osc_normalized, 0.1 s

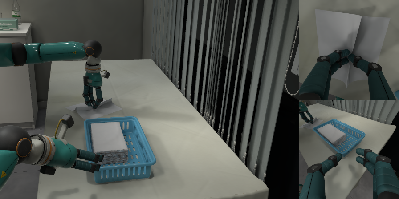R 518 -171 878, 59 60 -54, 71 -71 0, 33, tips 0 -26 145, 12 24 146, -12 25 146. L 578 400 765, 0 0 -100, 53 -85 0, 0, tips 0 6 143, 12 -7 145, -12 -7 145. Camera 485 -872 1315, 23 90 -38, 97 -23 4

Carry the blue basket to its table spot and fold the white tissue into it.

[0.000, 0.000, 0.000, 0.000, 0.000, 0.000, 0.47, 0.000, 0.000, 0.000, 0.000, 0.000, 0.000, 0.000, 0.000, 0.000, 0.000, 0.000, 0.000, 0.000, 0.000, 0.000, 1.00, 0.000, 0.007, 0.001, 0.000, 0.000, 0.000, 0.000, 0.000, 0.000]
